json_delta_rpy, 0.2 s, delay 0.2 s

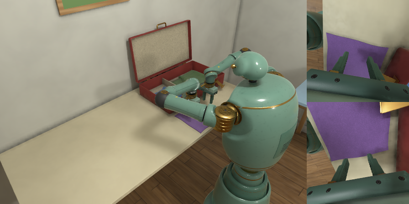R 431 -114 99, 0 -1 -100, 100 -1 0, 50. L 432 67 97, 0 0 -100, 100 -1 0, 50. Base. Camera -349 1022 1037, 63 -52 -57, -66 -75 -4

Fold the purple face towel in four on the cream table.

{"right": {"position": {"x": -1.2, "y": -0.6, "z": -20.2}}, "left": {"position": {"x": -0.3, "y": -1.0, "z": -19.7}}}
